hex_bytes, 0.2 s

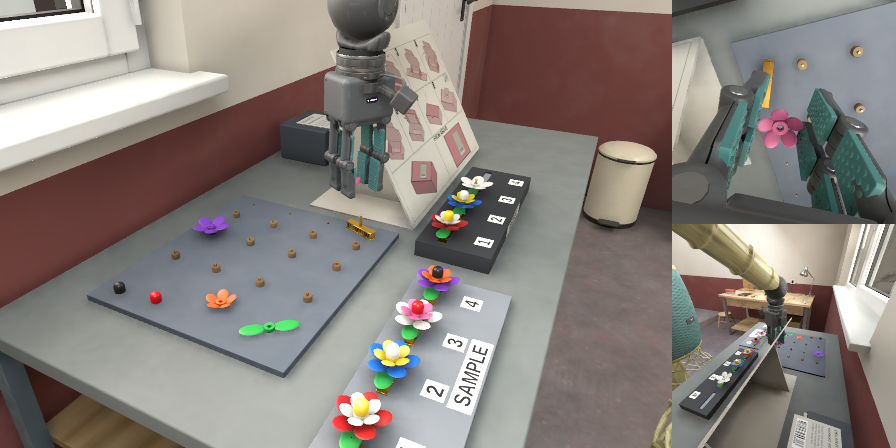R 31 294 683, -1 100 0, -84 -1 -55, 34. Base. Camera 404, 0 48 88, 100 -1 0

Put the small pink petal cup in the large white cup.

98764D7FD80A7FF84EB48800800800
